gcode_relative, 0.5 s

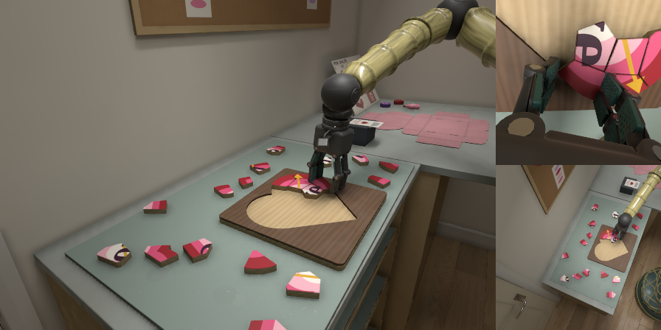R 605 -176 51, 8 -3 -100, 93 -34 9, 59. Camera 409 546 417, 47 -78 -40, -86 -50 -4

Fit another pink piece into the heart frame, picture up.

G91 G1 X-0.1 Y0.3 Z2.3 A0.0 B0.0 C0.0 S74.1
